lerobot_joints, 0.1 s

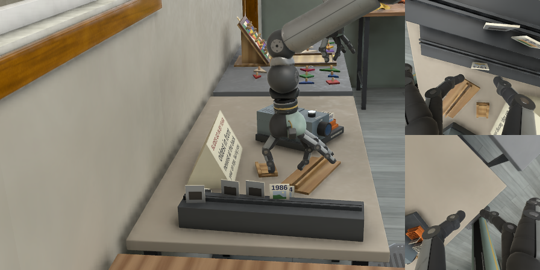R joints 104 84 -121 126 -75 -9 -95, 350 -410 192, 0 0 -100, -72 -70 0, 27, tips 0 -23 145, 23 99 132, 0 21 147, -23 103 129. L joints 92 63 -124 78 -63 9 -67, 477 520 119, -8 -1 -100, 99 11 -8, 56, tips 0 50 145, 23 -103 128, 0 -23 146, -23 -103 128. Torso joints 846. Base. Camera 428 1895 702, 19 -92 -34, -98 -18 -6
{"right_j1.pos": 104.0, "right_j2.pos": 84.3, "right_j3.pos": -121.3, "right_j4.pos": 125.7, "right_j5.pos": -74.7, "right_j6.pos": -9.1, "right_j7.pos": -94.6, "right_grip.pos": 21, "right_thumb_x.pos": 0.0, "right_thumb_y.pos": -22.9, "right_thumb_z.pos": 144.7, "right_index_x.pos": 23.0, "right_index_y.pos": 99.2, "right_index_z.pos": 132.2, "right_middle_x.pos": 0.0, "right_middle_y.pos": 21.4, "right_middle_z.pos": 146.8, "right_ring_x.pos": -23.0, "right_ring_y.pos": 102.7, "right_ring_z.pos": 128.9, "left_j1.pos": 92.4, "left_j2.pos": 63.1, "left_j3.pos": -124.2, "left_j4.pos": 78.4, "left_j5.pos": -62.6, "left_j6.pos": 8.9, "left_j7.pos": -67.4, "left_grip.pos": 44, "left_thumb_x.pos": 0.0, "left_thumb_y.pos": 50.4, "left_thumb_z.pos": 145.3, "left_index_x.pos": 23.0, "left_index_y.pos": -103.4, "left_index_z.pos": 128.0, "left_middle_x.pos": 0.0, "left_middle_y.pos": -23.2, "left_middle_z.pos": 146.3, "left_ring_x.pos": -23.0, "left_ring_y.pos": -103.5, "left_ring_z.pos": 128.0, "t1.pos": 845.7, "forward.pos": 0.0, "left.pos": 0.0, "turn_left.pos": 0.0}

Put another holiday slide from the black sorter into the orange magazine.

{"right_j1.pos": 104.1, "right_j2.pos": 84.5, "right_j3.pos": -121.3, "right_j4.pos": 125.8, "right_j5.pos": -74.8, "right_j6.pos": -9.1, "right_j7.pos": -94.6, "right_grip.pos": 21, "right_thumb_x.pos": 0.0, "right_thumb_y.pos": -23.0, "right_thumb_z.pos": 144.6, "right_index_x.pos": 23.0, "right_index_y.pos": 101.8, "right_index_z.pos": 129.8, "right_middle_x.pos": 0.0, "right_middle_y.pos": 21.3, "right_middle_z.pos": 146.8, "right_ring_x.pos": -23.0, "right_ring_y.pos": 102.7, "right_ring_z.pos": 128.9, "left_j1.pos": 89.0, "left_j2.pos": 61.7, "left_j3.pos": -124.1, "left_j4.pos": 76.3, "left_j5.pos": -59.4, "left_j6.pos": 8.7, "left_j7.pos": -67.3, "left_grip.pos": 44, "left_thumb_x.pos": 0.0, "left_thumb_y.pos": 50.1, "left_thumb_z.pos": 145.2, "left_index_x.pos": 23.0, "left_index_y.pos": -103.9, "left_index_z.pos": 127.9, "left_middle_x.pos": 0.0, "left_middle_y.pos": -23.1, "left_middle_z.pos": 146.4, "left_ring_x.pos": -23.0, "left_ring_y.pos": -103.5, "left_ring_z.pos": 127.9, "t1.pos": 845.6, "forward.pos": -0.1, "left.pos": 0.0, "turn_left.pos": 0.0}
